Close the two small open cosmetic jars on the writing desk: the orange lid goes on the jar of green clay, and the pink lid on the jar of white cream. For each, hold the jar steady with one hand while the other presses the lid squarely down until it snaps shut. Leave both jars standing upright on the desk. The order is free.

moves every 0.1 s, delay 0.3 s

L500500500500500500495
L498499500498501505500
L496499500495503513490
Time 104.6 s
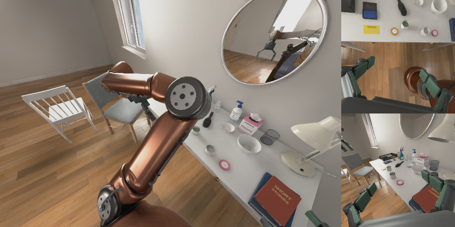C542 R596626262495524597599487508138e602666132 L472612376536593507535493407138e513544311

L493498500490505525500
L489497500485508538495
L486496500482509547500
L485494500480510552493
L484493500480510553500
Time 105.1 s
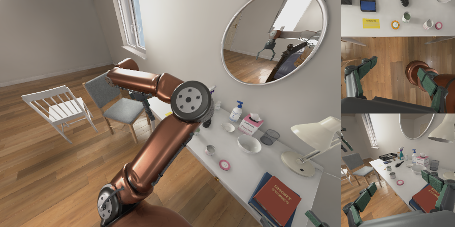C542 R596626263495524597599487508138e602666132 L470612376521598500533493406127e516547311

L484492501479511554493
L484492502479511554500
L485492503479511554494
L486491504479511553500
L486491504479511553494
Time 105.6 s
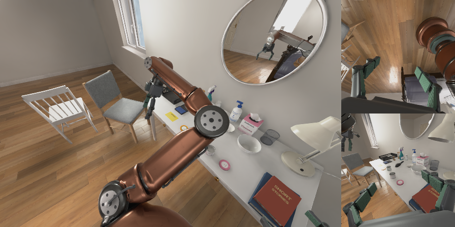C542 R596626263495524597599487508138e602666132 L464610376452584476526488404112e533569314

L488492505479511553500
L489493506479511554495
L492494507479511554500
R499499500500500500486 L493495508478511554500
R496501505 L495497509478511553500
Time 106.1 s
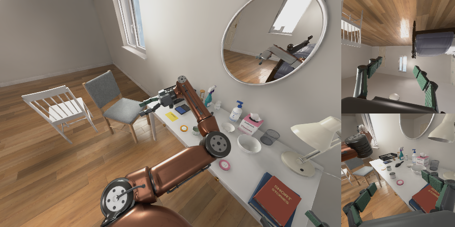C542 R596626263495524597599487508138e602666132 L459607378409529471524480405103e545603314

R492504515499501500472 L497500509478511553500
R486509529499503501500 L500503510478511553500
R480514543498505501474 L503506511478511553500
R475517553497505502500 L507511512478511553500
R472518558496506502500e525503573 L511515513478510553500
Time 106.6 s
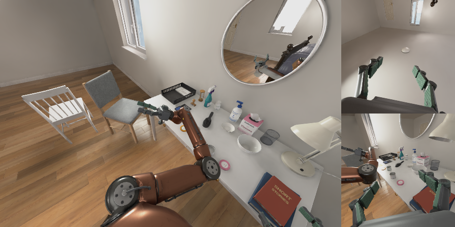C542 R595626264495524597599487508127e602666133 L456605381412454488528471408100e544644307

R471519561496506502500e519509582 L517521514479510552500
R471519561496506502500 L522527514479509552500
R471519561496506502500 L528533515479509551500
R471519561496506502500 L533538515479509550500
R470519561496506502500 L537542515479508548500
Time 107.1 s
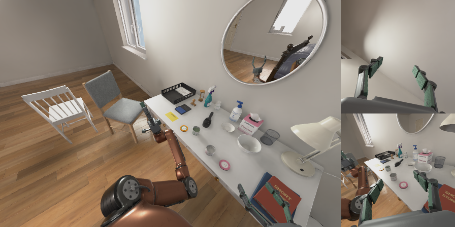C542 R585634286502528596599490501101e612666155 L460610386472407522539468413100e522684296

R470519561497507502500 L540545515479508547500e401538479
R470519561497507502500 L543547514479507547500e401528484
R471520561497507502500 L545549514479507547500e399519491
R471520561496506503500 L546551514479507546500e398510498
R471520561496506503500 L547554514478507545500e397500508
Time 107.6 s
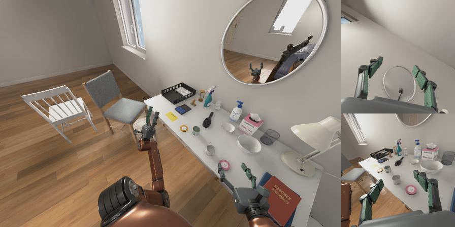C542 R576641308508533594600492495101e611671187 L473624392531417546549472417100e485709286

R471520561496506503500 L548555512478506545500e400491518
R471520561497506502500 L549556511479505545500e407482531
R470520561497506502500e471488555 L549557510479504545500e420474546
R470521561497506502500e486465554 L549557510479504544500e438468561
R471520561497507503500e495445554 L544554511479503542500e458464570
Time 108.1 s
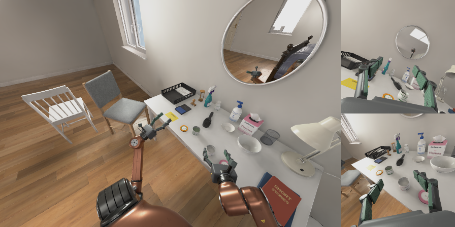C542 R563649335515538591599496485101e600673214 L493646399575472560557482420100e447713285

R472520560497507503500e494438554 L539549511480503539500e477463574
R474519557497506503500e485443551 L532540509483502534500
R477518552497505502500e478454546 L526532507486501528500
R481515544498504502500e475466538 L519524504490501522500
R485511534498503502500e477477529 L514517502493501516500
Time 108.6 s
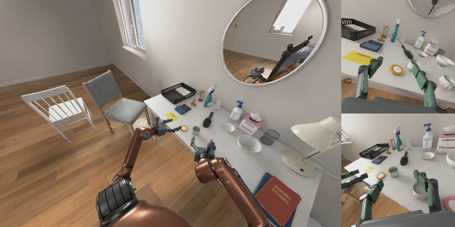C543 R552658359522542588597498477101e593660236 L511668403576533556561493421100e424702306

R489507522e483486519 L509509500495501511500
R494504512499501501500e490492510 L505504499
hold
hold
hold
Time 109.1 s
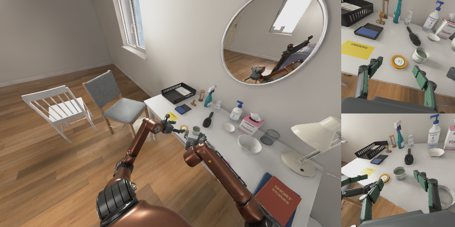C543 R545662373526545586596499472101e585646251 L517677404566557550561499421100e425692323

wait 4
L500499499
L500498499
hold
hold
hold
L502500500500500500491
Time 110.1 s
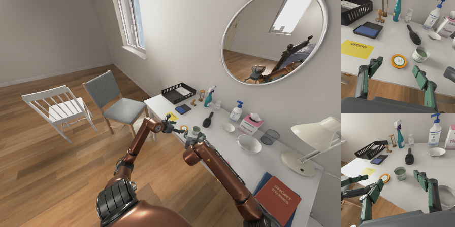C543 R545663375526545585596500471101e584645252 L518677404564559549560500420100e425692325

L508504504
L515509508
L522514512
L526516514
L524517513
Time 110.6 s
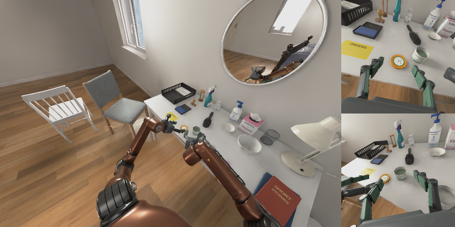C542 R545663375526545585596500471101e584645252 L519677405564559549560500420091e426691325

L519517511
L512514507
L507510504
L503506501
hold
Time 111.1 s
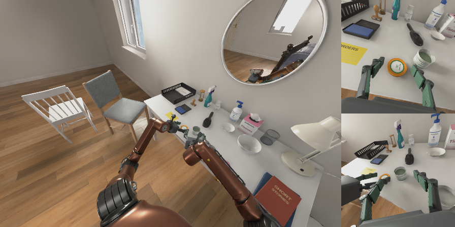C543 R545663375526546585596500471101e584645252 L528684410564559549560500420091e432692328

hold
L500500499501500500477
hold
hold
hold
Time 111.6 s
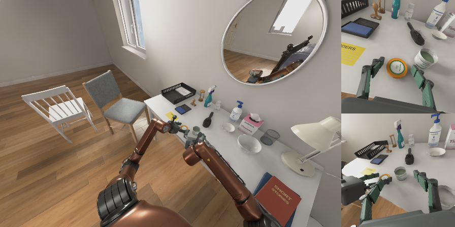C543 R545663375526545585596500471101e584645252 L529686411564559549560500420091e433693327

hold
hold
hold
L500499500500500500496
hold
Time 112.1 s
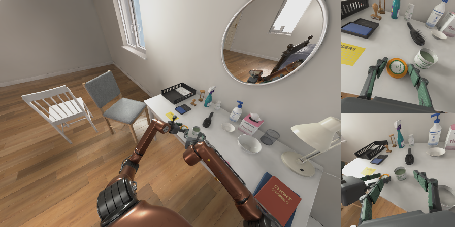C543 R545663375526545585596500471101e584645252 L529686410564559549560500420071e433693327

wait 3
R501501501e501497501 L500493499500504500500
R502504503e501494502 L500487499500509500500
R503507506e501491503 L502479499500516500500
R504510508e501490503 L503474499500520500500
R505511509e500491503 L507470499500523500500
R506513510e499491503 L511470498500524500500
R506513510e499492504 L518474498500525500500
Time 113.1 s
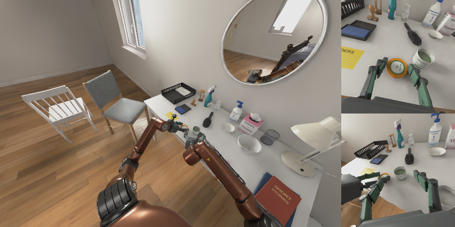C543 R545664376526546585596500471101e584644252 L529683410568559544554500416071e432691329

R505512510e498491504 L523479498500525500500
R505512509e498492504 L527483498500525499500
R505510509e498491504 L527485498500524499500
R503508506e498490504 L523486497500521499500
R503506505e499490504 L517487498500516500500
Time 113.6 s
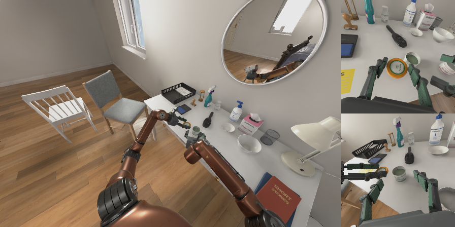C542 R547669380526545585596500471101e584640254 L534673410578559520524500403071e436681341

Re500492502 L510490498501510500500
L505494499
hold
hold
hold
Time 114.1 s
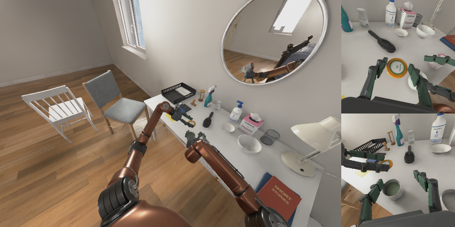C543 R549673383526545585596500471101e583637255 L543668409581559498497500400071e446673350

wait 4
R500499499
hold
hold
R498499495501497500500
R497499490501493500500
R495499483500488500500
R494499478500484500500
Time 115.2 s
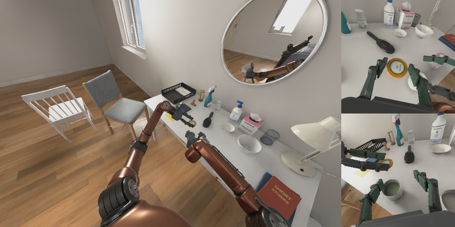C543 R549673383526546585596500471101e583636255 L543667409581559497496501400071e447673350

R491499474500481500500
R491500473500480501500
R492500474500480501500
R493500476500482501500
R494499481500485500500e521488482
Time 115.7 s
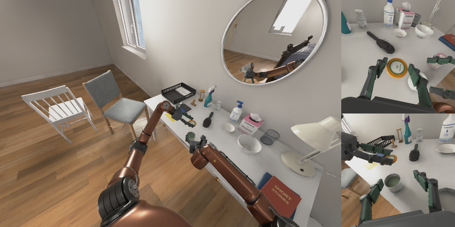C543 R546672376510545589599500489101e592636249 L543667409581559497496501400071e447673350

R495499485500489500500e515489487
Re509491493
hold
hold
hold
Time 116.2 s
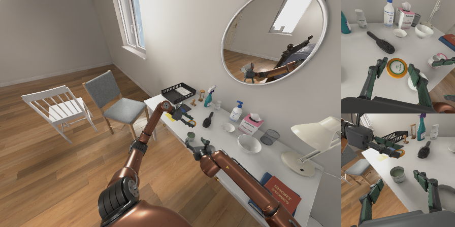C543 R544672368492545589600500509101e602634240 L543667409581559497496501400071e447673350

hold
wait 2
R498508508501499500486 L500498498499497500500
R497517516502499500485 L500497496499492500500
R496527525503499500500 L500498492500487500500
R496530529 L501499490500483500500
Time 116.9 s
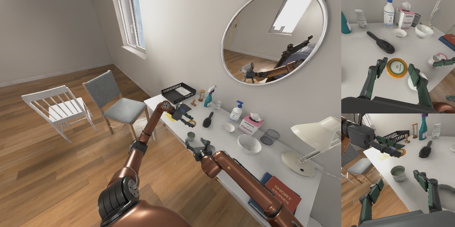C543 R544672367489545589599500512101e603632239 L543667409581559497496501400071e447672350

R496528528503500500500 L501500487500481500500e487519483
R497523525503500500500 L501500487500481499500e489518483
R498517519 L501501488500484499500e492515485
R499510513 L500501491500487500500e493510489
R498505507 L500500494
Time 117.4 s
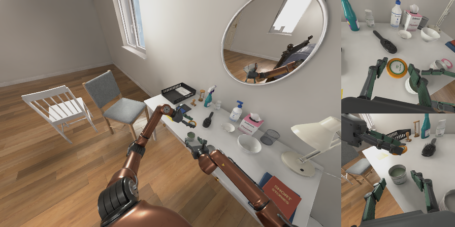C543 R542681376488543590599500513086e597638244 L543667406580559511513500401071e442677346

hold
hold
R500499500500500500473
hold
hold
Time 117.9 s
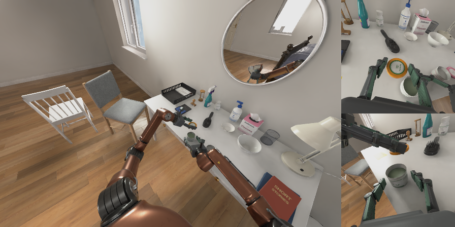C542 R542686381488541590599500513086e592641247 L544668403577559524529500404071e440681342

L500499500500499500500
hold
hold
L500499499
R500500500
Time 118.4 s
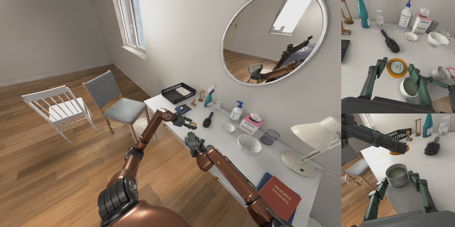C543 R542686381488541590599500513066e592641247 L544668403577559524529500404071e440681342

R500501500
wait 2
L498500491
L496500482
L494501472
L492502468
R500501499 L492504466
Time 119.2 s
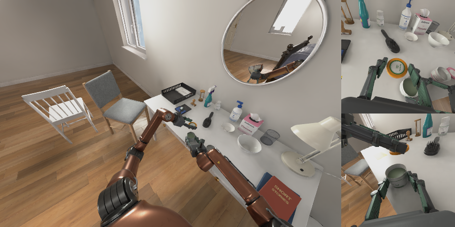C542 R542686382488541591599500513062e592641247 L544667403577559524530500405071e440681342

L492506466e487513483
L494509471e490514483
L496511477
L497512486
L499510492
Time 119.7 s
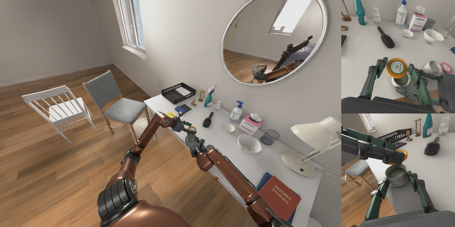C542 R542686382488541591599500513062e592641247 L541669391577559525531500405071e434685337

L499507497
hold
hold
hold
hold
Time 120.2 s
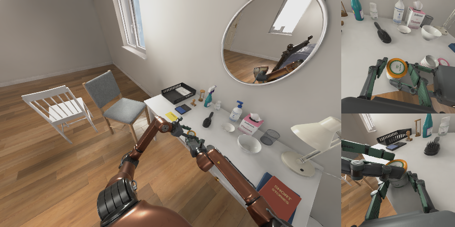C542 R542686381488541591599500513062e592641247 L540673385577559524530500405071e432688332

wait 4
L500501499
L500502499
L499504499
L499505500
L500505500
L500504500500500500514
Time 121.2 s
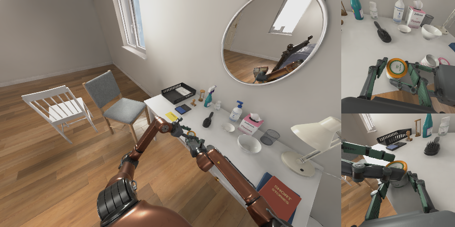C542 R542686381488541591599500513062e592642247 L539674385577559524530500405071e432689332

hold
hold
hold
L500498499
L499492499
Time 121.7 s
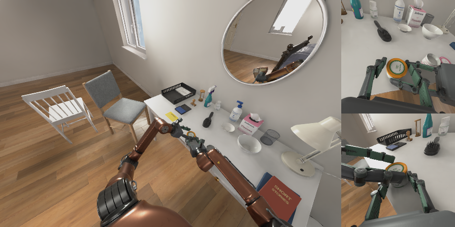C543 R541686381488541591599500513062e592642247 L539675385577559524530500405081e431689331

L499484499500500500490
L498484499
L499489500500500500474
L500497500
L500502500500500500472
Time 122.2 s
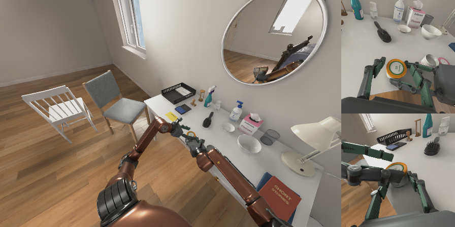C542 R542686381488541591599500513062e592642247 L539673385577559524530500405084e431689332

L500506500
L500510499
L500515499
L500520499e499510487
L500524500
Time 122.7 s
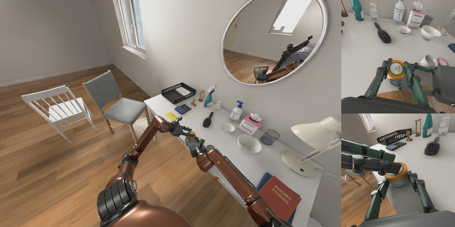C542 R542686381488541591599500513062e592642247 L539672385577559524530500405041e431688333

L500529500
L500529500
hold
hold
hold
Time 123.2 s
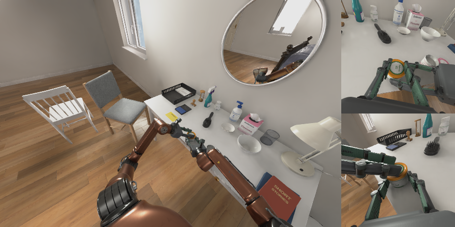C542 R542687382488541591599500513062e592642248 L539674386579555526530501405042e431691330

L501520501
L501511501
L501500501
R500501500500500500522 L501489501498500505520
L500487500
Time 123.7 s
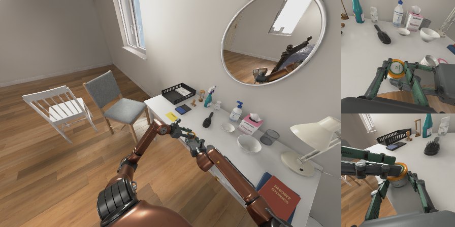C542 R542686382488541591599500513062e592642248 L539674386580554526530501405042e431692329

R500500500
hold
L500497499
hold
R500500498 L500499499
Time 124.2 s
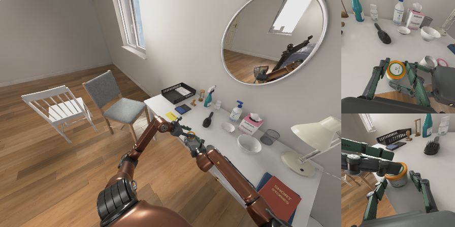C542 R541686381488541591599500513082e592642247 L539670385577558525530500405061e431688333

R500498491 L498495496500501500500e502501500
R499496481499501500500 L497490492500501499500
R497494465498502500500e520506480 L500489486501501498500
R494490450497503500514e525507474 L504490480501501497514
R495487440496504500500e528507469 L507494476501502497500
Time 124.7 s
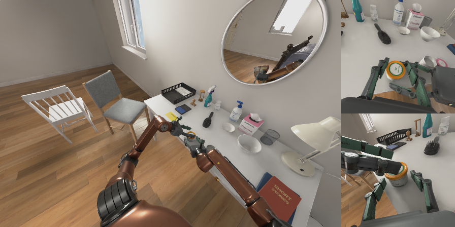C543 R542686380488541591599500513084e592642246 L539670384577559524530500405062e431687333

R498486435496504500515e528506466 L510497475501502497527
R506486435496505500500e529502464 L512500475501502497500
R515486436496505500500e530496462 L513502475501501497523
R527487441496505500500e532491459 L513503476501501497500
R537489446496504500500e533486456 L513504476501502497500
